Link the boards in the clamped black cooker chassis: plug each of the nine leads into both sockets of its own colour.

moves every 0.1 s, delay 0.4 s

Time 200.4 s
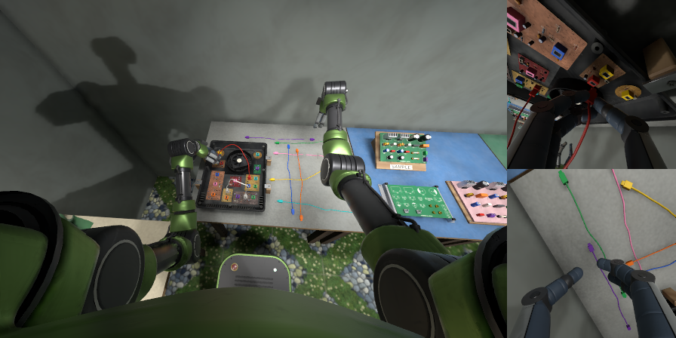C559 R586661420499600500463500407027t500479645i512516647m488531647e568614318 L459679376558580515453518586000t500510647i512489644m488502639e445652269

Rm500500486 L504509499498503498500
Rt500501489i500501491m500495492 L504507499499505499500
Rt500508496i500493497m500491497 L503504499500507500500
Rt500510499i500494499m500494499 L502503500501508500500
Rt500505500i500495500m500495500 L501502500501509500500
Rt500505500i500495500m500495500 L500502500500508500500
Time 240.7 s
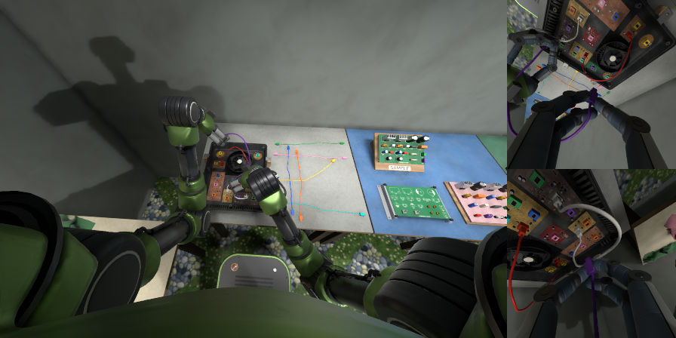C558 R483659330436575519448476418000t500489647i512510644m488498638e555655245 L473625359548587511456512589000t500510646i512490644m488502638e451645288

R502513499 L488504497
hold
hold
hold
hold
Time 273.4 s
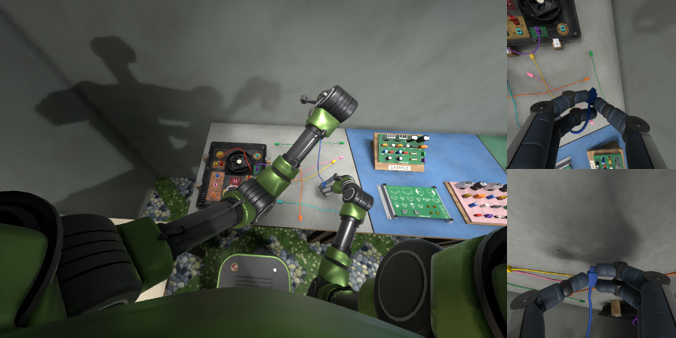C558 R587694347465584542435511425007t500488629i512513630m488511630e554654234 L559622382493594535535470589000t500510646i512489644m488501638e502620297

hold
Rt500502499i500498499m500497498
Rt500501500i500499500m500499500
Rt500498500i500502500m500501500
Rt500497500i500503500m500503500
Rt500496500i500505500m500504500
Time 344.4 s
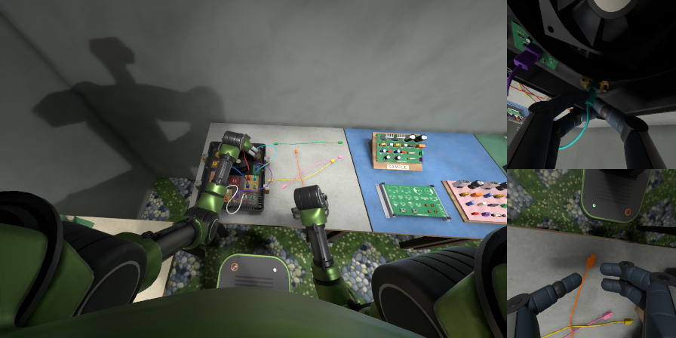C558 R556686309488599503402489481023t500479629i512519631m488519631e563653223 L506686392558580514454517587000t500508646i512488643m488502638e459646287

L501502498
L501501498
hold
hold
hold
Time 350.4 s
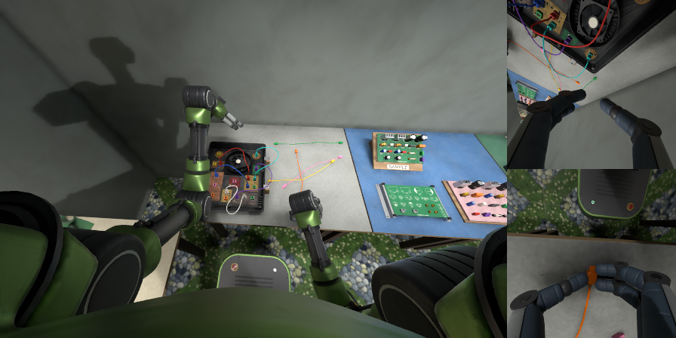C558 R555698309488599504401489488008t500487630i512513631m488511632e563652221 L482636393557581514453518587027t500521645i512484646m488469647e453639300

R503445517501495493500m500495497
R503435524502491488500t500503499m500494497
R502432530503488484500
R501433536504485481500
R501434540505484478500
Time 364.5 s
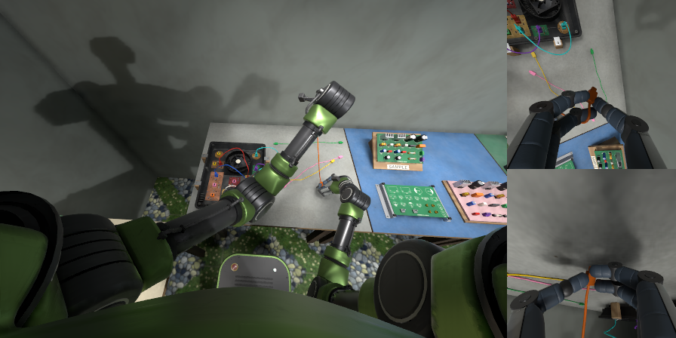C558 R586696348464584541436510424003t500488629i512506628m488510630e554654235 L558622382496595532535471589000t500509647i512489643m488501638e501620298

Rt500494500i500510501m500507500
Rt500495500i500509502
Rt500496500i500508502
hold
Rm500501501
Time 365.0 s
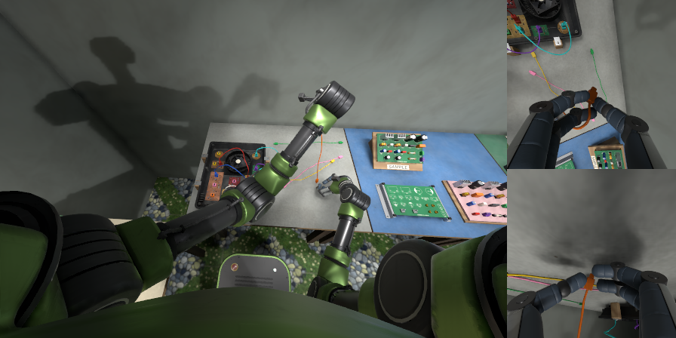C558 R586696348464584541436510424010t500484629i512510628m488514630e554654235 L558622382496595532535471589000t500509647i512489643m488501638e501620298

R502494496
R506486491
R505474490493505501500
R502464493485512503500
R497461499479520504500
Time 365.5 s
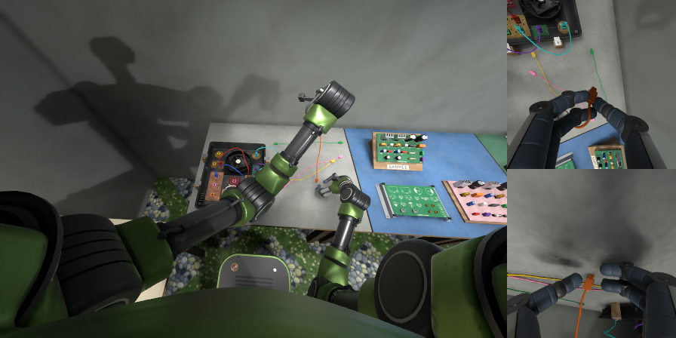C558 R586696348464584541436510424022t500480629i512519630m488519630e554654235 L558622382496595532535471589000t500509647i512489643m488501638e501620298

R495463503478527503500
R493467504480530502500
R492471504485530501500
R492475504490525500500
R493480503494520500500
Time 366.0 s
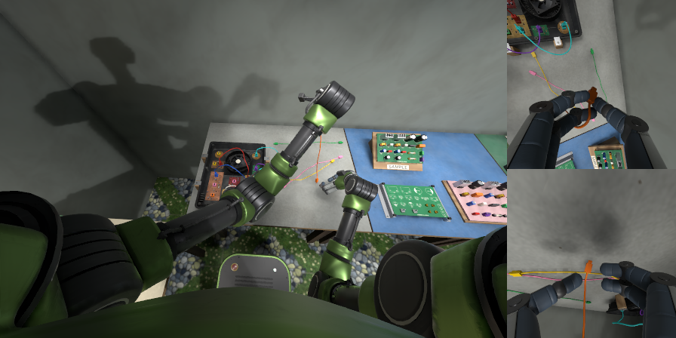C558 R587684346467589532425496433023t500480629i512519630m488519631e556655238 L558622382496595532535471589000t500509647i512489643m488501638e501620298

R495486502497512499500
hold
hold
hold
R499499499500500500500
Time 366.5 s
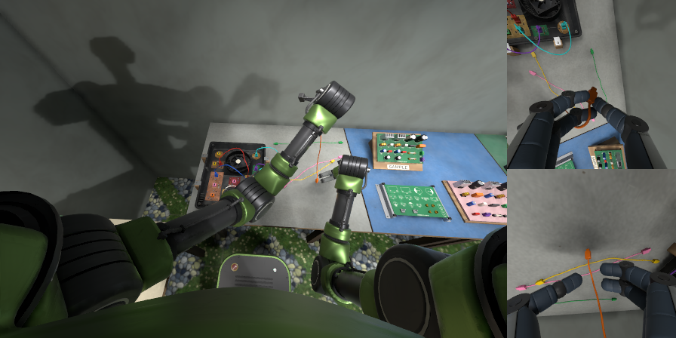C558 R585674347477594526407486467023t500480629i512519630m488519631e560654250 L558622382496595532535471589000t500509647i512489643m488501638e501620298

hold
Rt500503502i500497501m500497501
hold
Rt500503502i500497501m500497501
Rt500503502i500497501m500497501
Rt500503502i500497501m500498501
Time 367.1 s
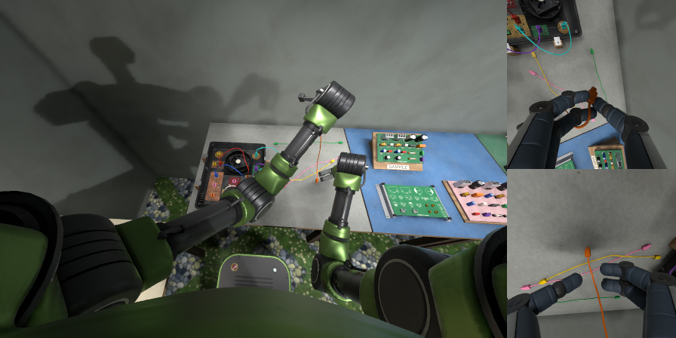C558 R584672347478594526406486470023t500480629i512519630m488519631e560654251 L558622382496595532535471589000t500509647i512489643m488501638e501620298

Rt500503502i500497501m500499501
Rt500503502i500497501m500500502
Rt500503502i500497501
Rt500502502i500497501m500501502
Rt500501503i500497501m500501502
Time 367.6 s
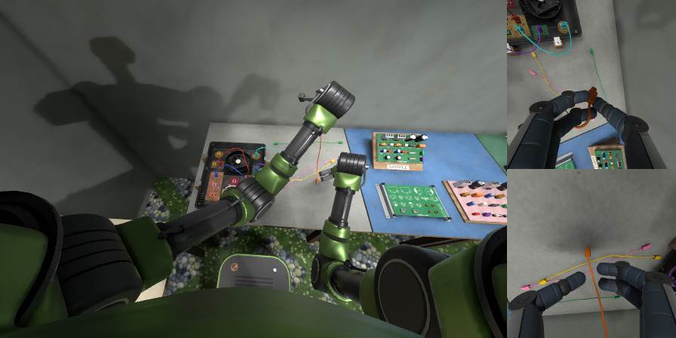C558 R584672347478594526406486470015t500484632i512515632m488516633e560654251 L558622382496595532535471589000t500509647i512489643m488501638e501620298

Rt500499503i500497501m500501502
Rt500498503i500497501m500501502
Rt500497503i500497501m500502502
Rt500496503i500497501m500502502
Rt500496503i500497501m500497501
Rt500496503i500497501m500502502
Rt500496503m500503502
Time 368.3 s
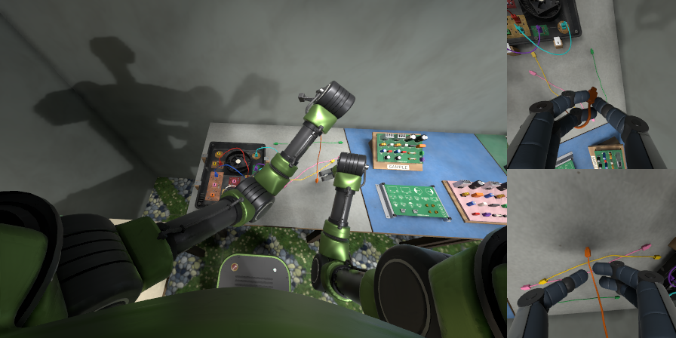C558 R584672347478594526406486470011t500486638i512509634m488517637e560654251 L558622382496595532535471589000t500509647i512489643m488501638e501620298

Rt500496502i500499501
Rt500496503i500500502m500504502
Rt500496503
Ri500501502m500502502
Rt500498501i500502502m500502502
Ri500502502m500502502
Rt500499500i500502502m500502502
Ri500502502m500503502
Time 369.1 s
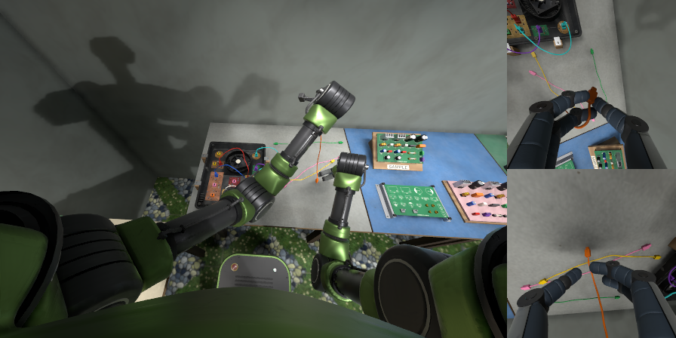C558 R584672347478594526406486470021t500476645i512506637m488522641e560654251 L558622382496595532535471589000t500509647i512489643m488501638e501620298

Ri500502502
Ri500502502m500503501
Ri500502502m500503501
Ri500502502m500503501
R499504501499502500500i500506505m500504502
R500517504495505501500
R500532509491509501500m500502501
R499545514487513502500
R497547517487513501500
R493538518491509501500
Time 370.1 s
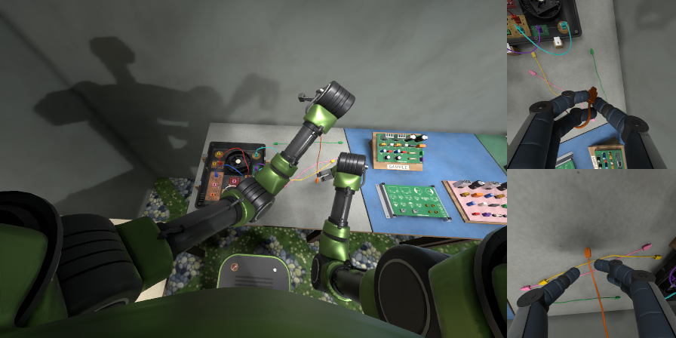C558 R584673348478594526405486472030t500475645i512514645m488530646e560654251 L558622382496595532535471589000t500509647i512489643m488501638e501620298

R492525515
R493512509
hold
hold
hold
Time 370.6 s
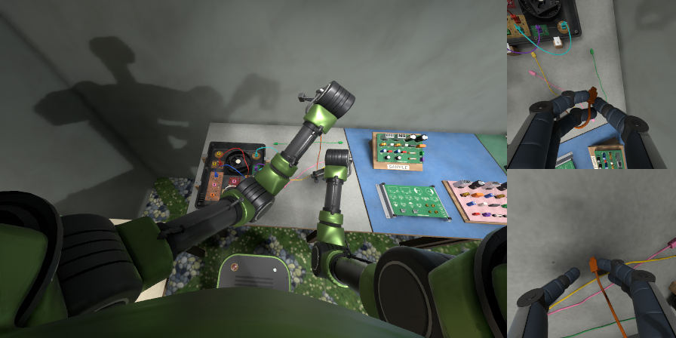C559 R583691354479597514403480489032t500474645i512516647m488531646e562653260 L558622382496595532535471589000t500509647i512489643m488501638e501620297

hold
hold
hold
hold
R498499501495501497500
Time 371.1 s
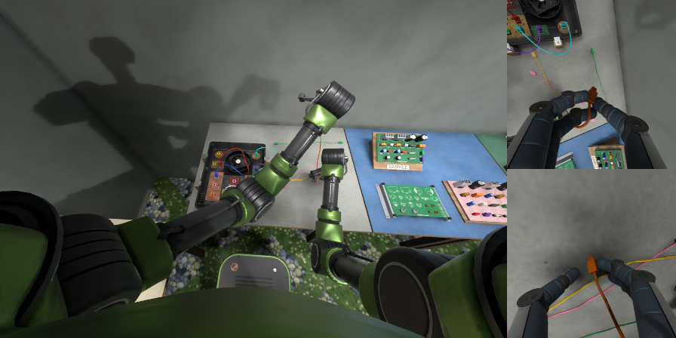C558 R582693356479597514403480489032t500475645i512516647m488531646e562652262 L558622382496595532535471589000t500509647i512489643m488501638e501620298

R498499502491501496500
R498499503492501496500
R498499501495500498500
hold
hold
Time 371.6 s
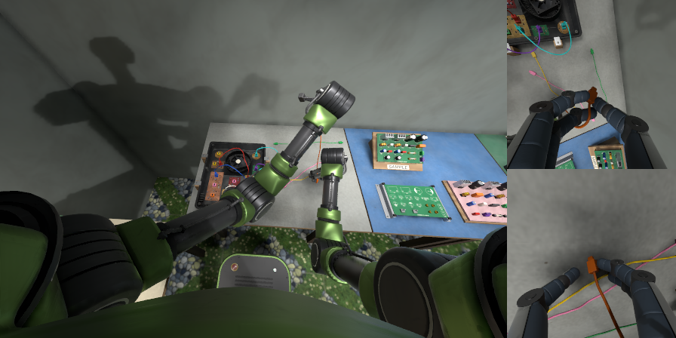C558 R582693356480597513402481490032t500474645i512516647m488531646e562652263 L558622382496595532535471589000t500509647i512489643m488501638e501620298

hold
hold
hold
Rt500511500i500488497m500488500
Rt500521498i500478490m500481498
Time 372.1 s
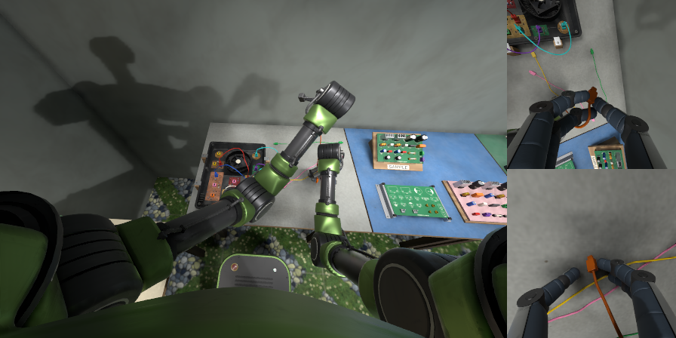C558 R582693356483598505402483492032t500475645i512516647m488531646e562651267 L558622382496595532535471589000t500509647i512489643m488501638e501620298

Rt500521497i500478489m500478494
Rt500520495i500481489m500478492
Rt500525491i500479488m500480492
Ri500478487m500485494
Rt500522491
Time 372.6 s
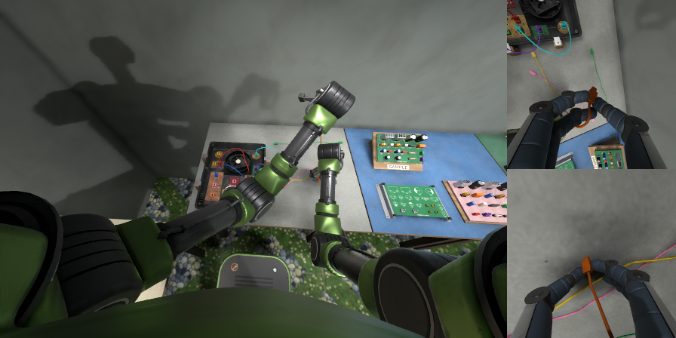C558 R582693356483598505402483492012t500484646i512507644m488519646e562651267 L558622382496595532535471589000t500509647i512489643m488501638e501620298

Rt500520491i500475486
hold
hold
R493486500 L488499495
R486471500501500500500 L476499491
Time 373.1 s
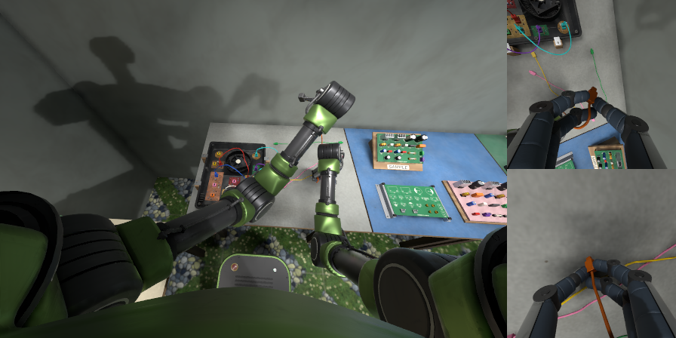C558 R582693356483598505402483492000t500489647i512510644m488498638e562651267 L558622382496595532535471589000t500509647i512489643m488501638e501620298

R477451501508498499500 L459500485500499499500
R469438500515496499500 L448500481499498497500
R462432497521493499500 L441500478498496495500
R457431493524491500500 L439500477497494494500
R451437488524489501500 L439500477496492492500
R446443484523488502500 L439501478495491491500
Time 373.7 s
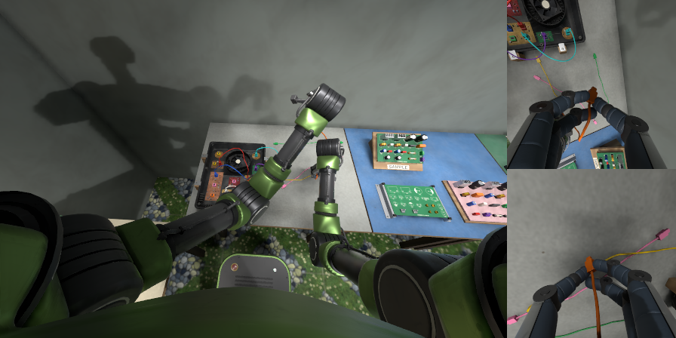C559 R577682357483598510402484490000t500489647i512510644m488498637e561651267 L549622379496595532534471589000t500509647i512489643m488501638e497624296

R440452478520486504500 L438501478494489489500
R435460474517484504500 L438502478493488489500
R432468470515482505500 L438502478493488488500
R430473468513481506500 L438504478493488487500
R429477469511480506500 L438506478493487487500
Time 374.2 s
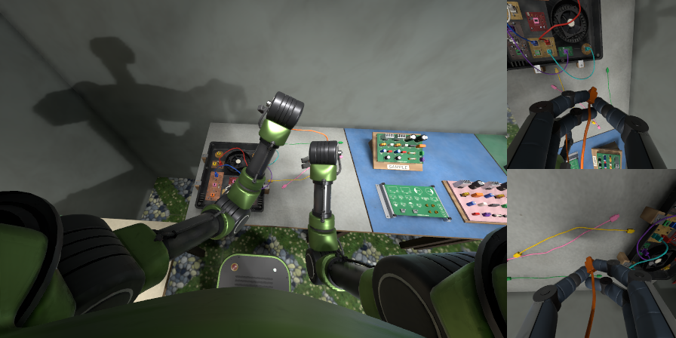C558 R558655354479590539405490472000t500489647i512510644m488498637e557653258 L525622370504596528522472593000t500509647i512489643m488501638e484636292

R427480471509480507500 L439508478492487487500
R425483477508480507500 L440510478492487486500
R424485481506480507500 L440512478492487486500
R422488488505481507500 L440514478493486486500
R420491493504482507500 L441516478493487487500
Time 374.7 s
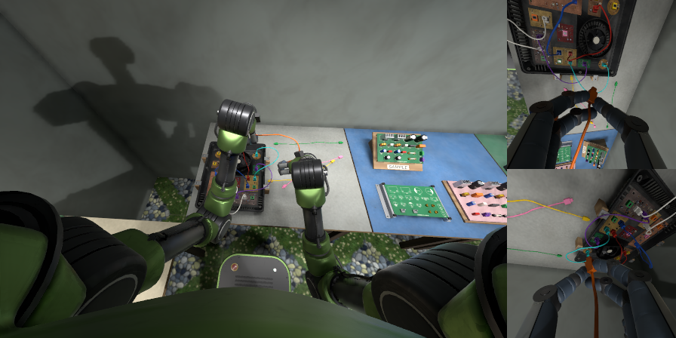C558 R529642342462578549416492446000t500489647i512510644m488498637e557655245 L499624361518596521500479598000t500509647i512489643m488501638e469644287

R419496498502484506500 L442518479493487487500
R421504501500486504500 L442519479493488487500
R428520502496488500500 L443520479493488488500
R439538501493490497500 L443521478494488488500
R460556498489493493500 L444521478494489489500
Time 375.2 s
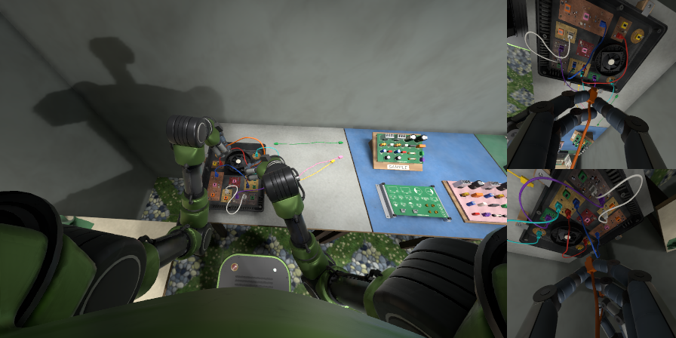C558 R496637336442570542435491425000t500489647i512510644m488498637e555654247 L474630351535593515478492597000t500509647i512489643m488501638e453650278

R481568494488497491500 L444522478495490490500
R498574486490499492500 L445521478496492492500
R507573479493500494500 L446521479496493494500
R509561481 L450519480497496496500
R507547488 L455517482
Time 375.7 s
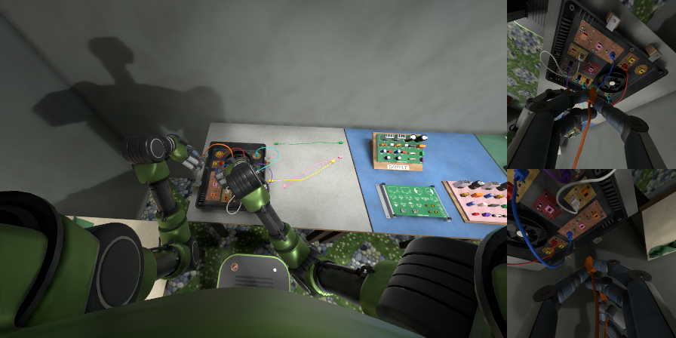C558 R470650336439575527446486417000t500489647i512510644m488498637e546653255 L450639343549586514461507592000t500509647i512489643m488501638e445653264

R504532495 L464514486
R502522498 L473511490500499500500
R502512499 L485506494
L494502496
L499500498500500501500
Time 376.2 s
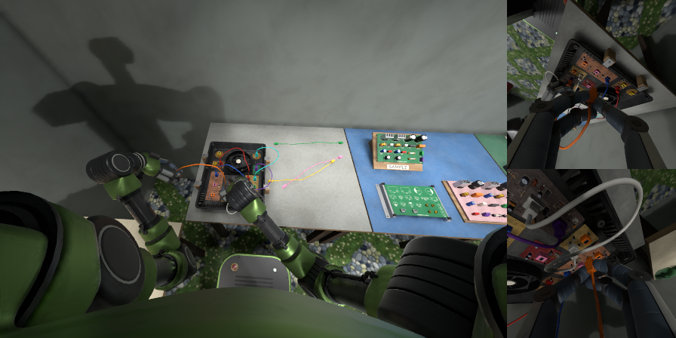C558 R471677330445581520445483418000t500489647i512510644m488498637e552654248 L428647335555582514455514588000t500509647i512489643m488501638e443654257

hold
L501499499
hold
hold
hold
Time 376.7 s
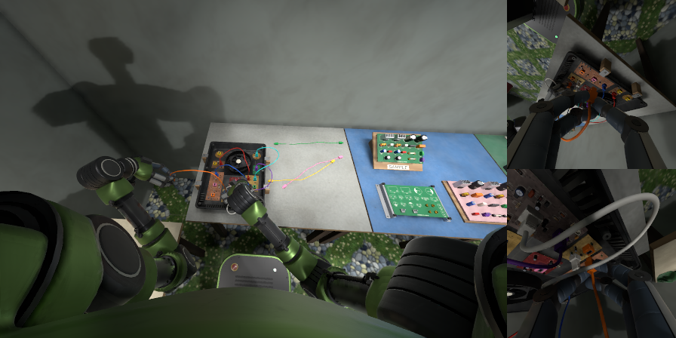C558 R472681329444581520445483418000t500489647i512510644m488498637e554654246 L423650333555582515455514588000t500509647i512489643m488501638e443654256

L502499499
R502500499
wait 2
R501499499
L501499498
hold
R499501499500500499500
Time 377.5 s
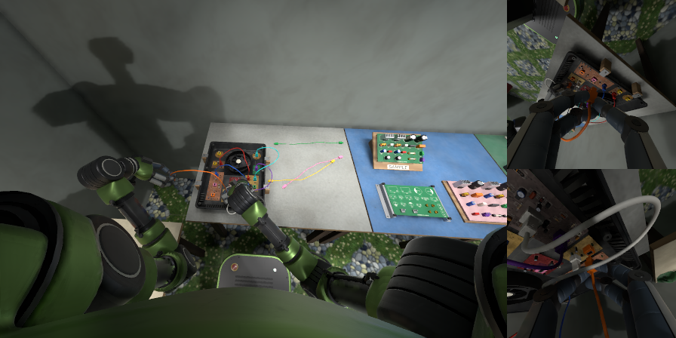C558 R472681329445581520445483418000t500489647i512510644m488498637e554654246 L423650333554583515455514588000t500509647i512489643m488501638e443654256

R496505499500500497500 L501499499
R495507499500501496500
R495507499500503497500
R497505499500506499500
R498504499500507500500
R499503499500508500500
R500502499500509500500
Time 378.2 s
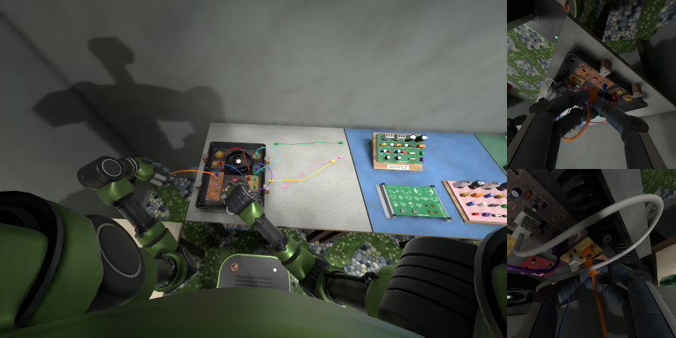C558 R471683329447582520444484418000t500489647i512510644m488498637e553654247 L423649333554583515455514588000t500509647i512489643m488501638e443654255

R501502499500504500500
R502502499500494500500
R502503500500485500500
R502503500500479500500
R502504499500486500500
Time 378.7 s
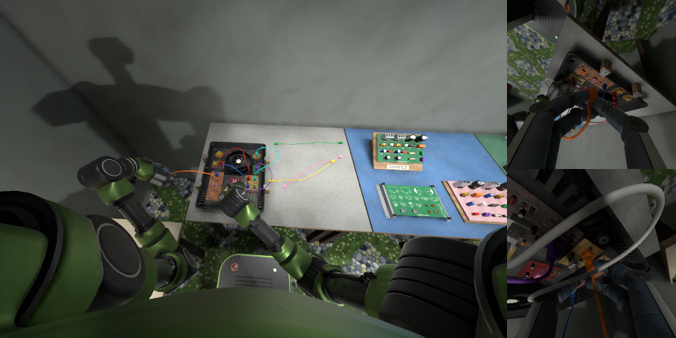C558 R470685330450583525436485424000t500489647i512510644m488497637e551654248 L423649333554583515455514588000t500509647i512489643m488501638e443654256

R501505499500500500500
R501507498500509500500
R500508498500509500500
R501510498
R501512499499500499500
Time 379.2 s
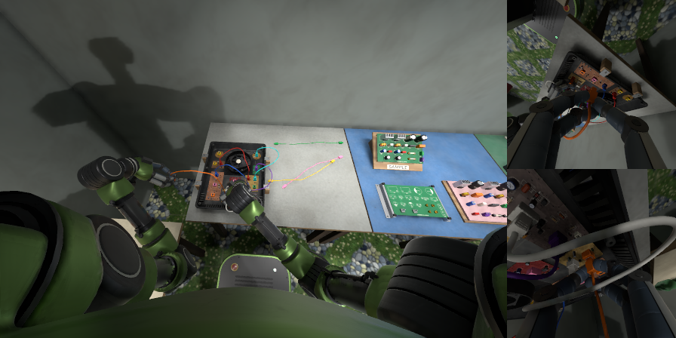C558 R470685330446583516450484415000t500489647i512510644m488497637e553654247 L423650333554583515455514588000t500509647i512489643m488501638e443654256

R502513499499498499500
R502513499
R502511498
hold
R502508498
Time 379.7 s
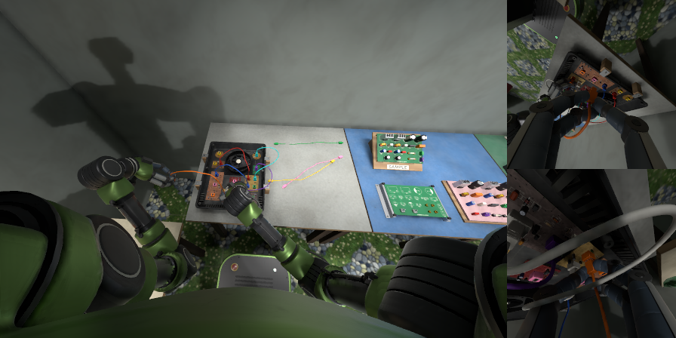C558 R470687330448583521443484419000t500490646i512510644m488497637e552654247 L423650333554583515455514588000t500509647i512489643m488501638e443654256

R502503498
R502500498
hold
hold
hold
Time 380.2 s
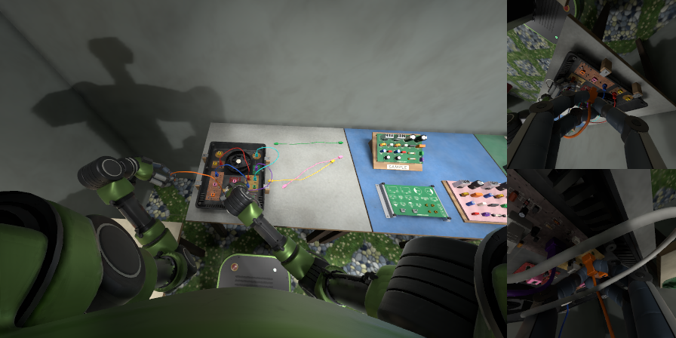C558 R470687330447582520444484419000t500490646i512510644m488497637e553654247 L423650333554583515455514588000t500509647i512489643m488501638e443654256

R502500499
R502498499
R502497499
hold
R501497499
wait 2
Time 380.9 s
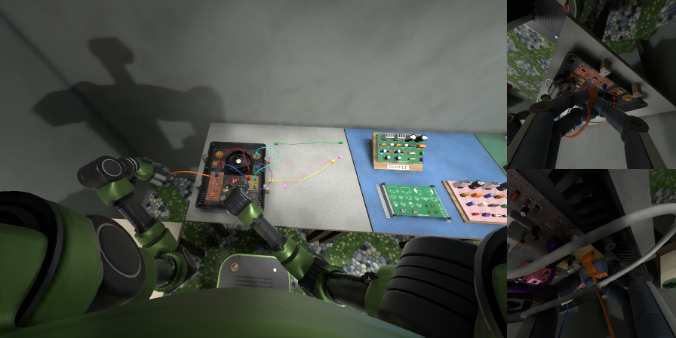C558 R470687329448583520444484419000t500490647i512510644m488497637e553654247 L423649333554583515455514588000t500509647i512489643m488501638e443654256

Rt500489500i500510500m500521510
Rt500483499i500511499m500521509
Rt500485497i500510497m500521507
R502499499t500483498i500509499m500517502
Rt500486501i500501501m500516501
Rt500489505i500497502
Rt500493506
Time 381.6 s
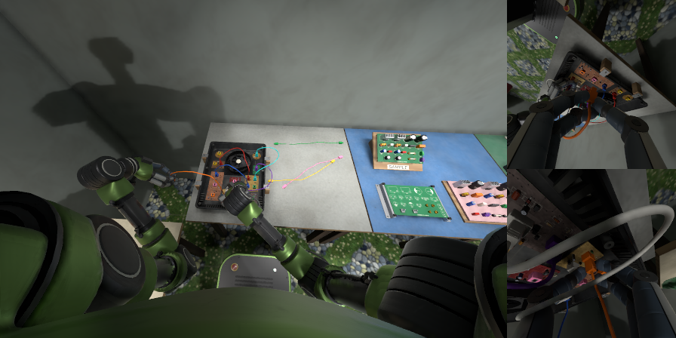C558 R470686329448583520444484419015t500483645i512517643m488513645e552654247 L423649333554583515455514588000t500509647i512489643m488501638e443654256

hold
Rt500493504i500498500
hold
hold
R509489501
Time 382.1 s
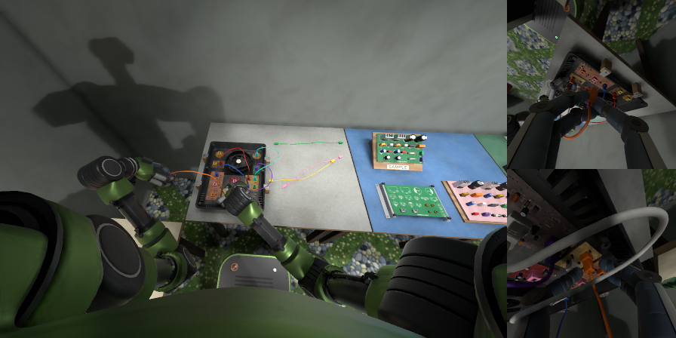C558 R470686329448583520444484419028t500479645i512519644m488530647e553654248 L423649333554583515455514588000t500509647i512489643m488501638e443654256

R518476500
R528456500
R535442498t500495502i500500501 L502499499
R539433496t500497501i500500502 L508502499
R539430495 L515506499
R538430496i500499502 L520509500
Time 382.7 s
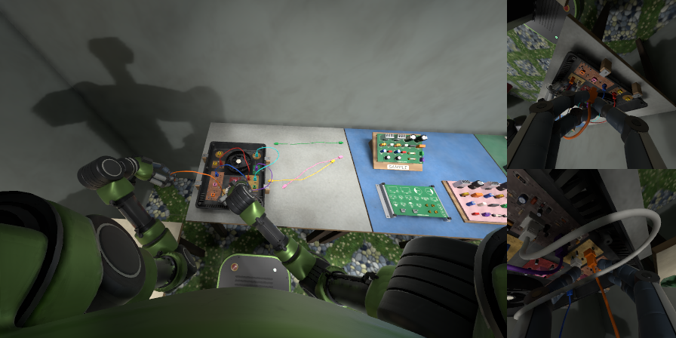C558 R473683329448583520444484419031t500476649i512517644m488531647e554654247 L423650333554583515455514588000t500509647i512489643m488501638e443654256

R538430497 L522511500500500499500
R541432501500499499500 L522512501
R544436507500498497500 L522512500500499498500
R549446519499497495500 L522513500
R553460531499496493500 L521514500500499498500
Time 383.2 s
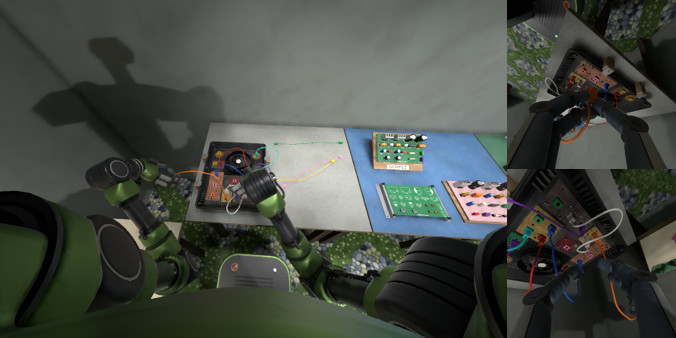C558 R489653328448583520444484419036t500471650i512517646m488531647e553654248 L428652333554583515455514588000t500509647i512489643m488501638e445654253

R554480543498495491500 L520515500
R553497552498494489500 L520516500499499498500
R550511557498494488500 L519517499
R547519559498494488500 L518518498
R545523560498493487500 L517518498500500498500
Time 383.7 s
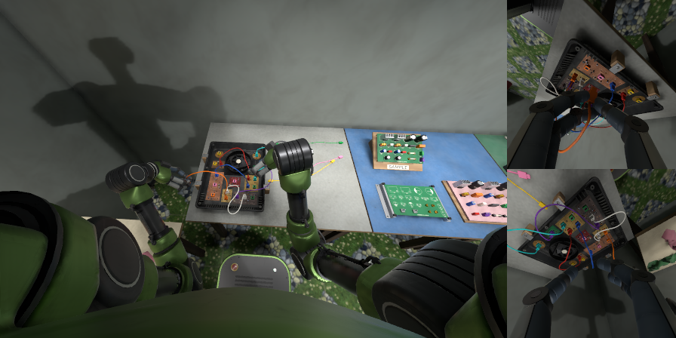C558 R509630336451586517446486417035t500471650i512516647m488531647e547651264 L437658334556581515454516588000t500509647i512489643m488501638e449655247

R544524560498493487500 L516519498
R544525560498493486500 L515520498500499498500
R544525560498493486500 L515520498
R544525560499493486500 L513519498
R544525560499493487500 L511517498
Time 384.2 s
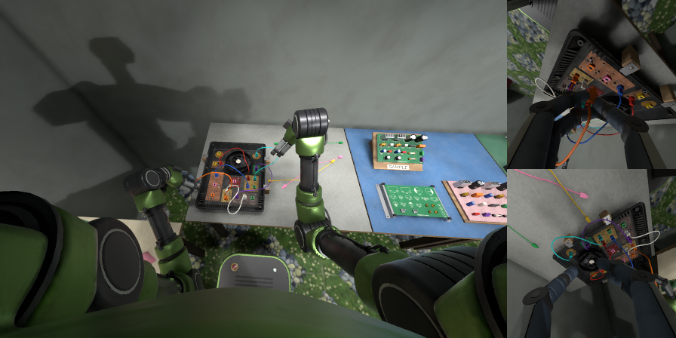C558 R527635357464593510452491413035t500471650i512516647m488531647e551646280 L444664333558580514454517587000t500509647i512489643m488501638e452654239

R544525560499493487500 L508515498500500500500
R544525560499493488500 L507514499
R543526560499494489500 L506513499
R543525559500495490500 L505512499
R540523555500496492500 L504511499
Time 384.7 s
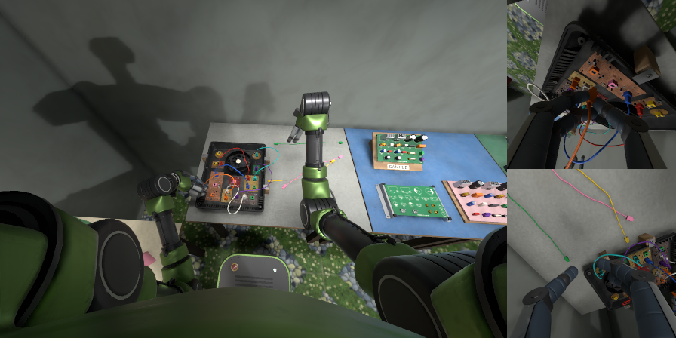C558 R546646383482598503461496408035t500471650i512516647m488531647e555639294 L450673333559579515454518587000t500509647i512489643m488501638e454653233

R535520549501497494500 L504510498
R528516538 L503508499
R520512528 L503506498
R511507516501500499500
hold
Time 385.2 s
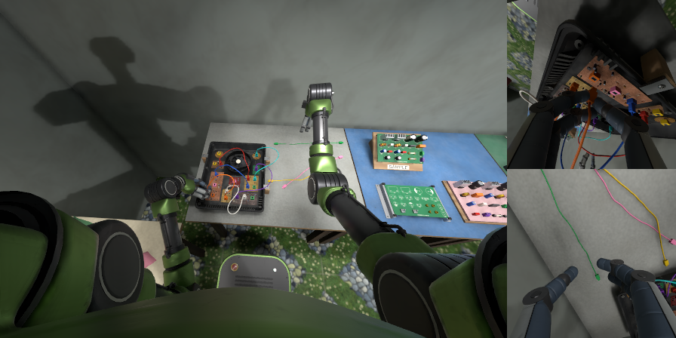C558 R567657410497600499469498405035t500471650i512516647m488531647e560626309 L452679333559579515454518587000t500509647i512489643m488501638e454653230

hold
hold
R499500499
hold
hold
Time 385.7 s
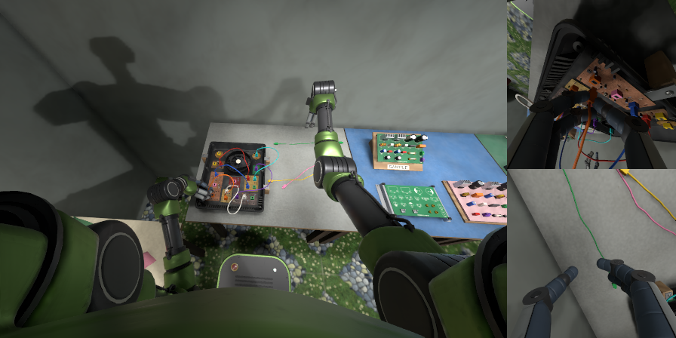C558 R574661420500600499470499405035t500471650i512516647m488531647e563615317 L453681333559580515454518587000t500509647i512489643m488501638e454653229

hold
L499500500
R499499499
hold
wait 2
Rt500493496i500515498m500509494 L501503499499500500500
